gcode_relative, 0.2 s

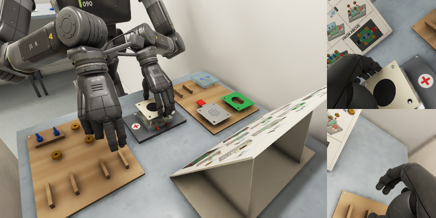R 601 -175 136, 0 0 -100, 98 -22 0, 41, tips 16 19 124, 24 75 126, 6 75 125, -10 41 66, -21 39 60. L 483 1 58, 4 -3 -100, -100 1 -4, 87, tips 15 4 124, 21 -98 125, 4 -98 125, -12 -98 121, -28 -94 108. Base. Camera 889 -249 446, -63 45 -64, 56 83 3

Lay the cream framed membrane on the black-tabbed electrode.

T1 G91 G1 X0.0 Y0.0 Z0.0 A0.0 B0.0 C0.0 S41.4
T2 G91 G1 X0.4 Y1.2 Z-11.2 A-0.1 B0.2 C-0.1 S72.2
T2 M100 (ring) -0.6 1.4 0.8
